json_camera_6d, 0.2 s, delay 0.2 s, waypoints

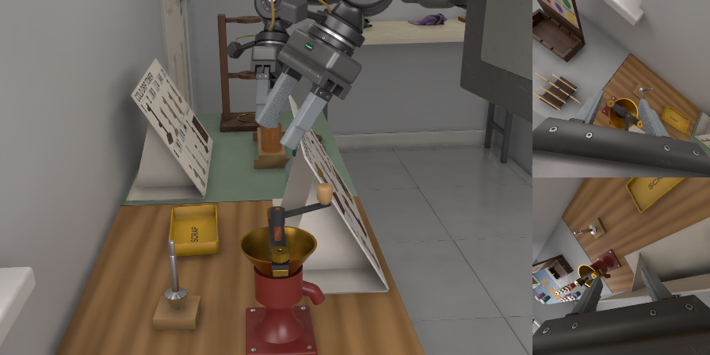R 2 -108 1144, -8 100 -5, 27 7 96, 68. L 16 -64 806, -51 84 19, -42 -44 79, 62. Base. Camera 618, -3 -93 -38
{"right": {"position": [0.002, -0.108, 1.144], "rotation": [-0.960, -0.061, 0.272, 0.267, 0.073, 0.961], "gripper": 0.068}, "left": {"position": [0.016, -0.064, 0.806], "rotation": [-0.745, -0.327, -0.581, -0.425, -0.439, 0.792], "gripper": 0.062}, "base": [0.000, 0.000, 0.000]}

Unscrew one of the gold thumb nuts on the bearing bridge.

{"right": {"position": [-0.023, -0.098, 1.154], "rotation": [-0.476, -0.350, 0.807, 0.840, 0.091, 0.535], "gripper": 0.060}, "left": {"position": [0.029, -0.011, 0.914], "rotation": [-0.810, -0.158, -0.565, -0.496, -0.330, 0.803], "gripper": 0.058}, "base": [0.000, 0.000, 0.000]}
